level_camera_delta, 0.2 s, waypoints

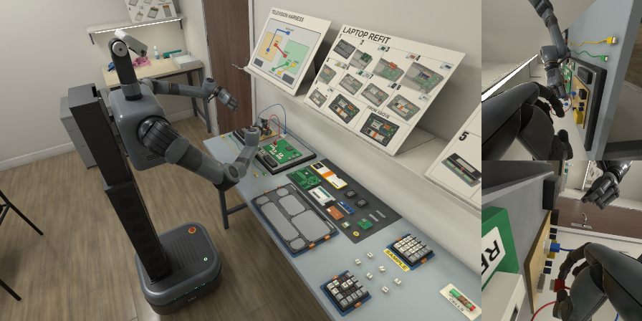R 111 812 1310, 76 43 48, -40 -26 88, 6, tips 16 30 108, 25 59 110, 6 46 62, -14 44 56. L -64 763 1477, 77 64 8, -26 18 95, 10, tips 17 -28 107, 26 -64 109, 6 -44 75, -13 -40 66. Base. Camera 877, -4 62 78, 100 6 0

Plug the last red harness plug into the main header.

R500508500500502501494t503512495i499487493m500500500r500500500 L500500500500500500501t500500500i500500500m500500499r500500499 B500500500
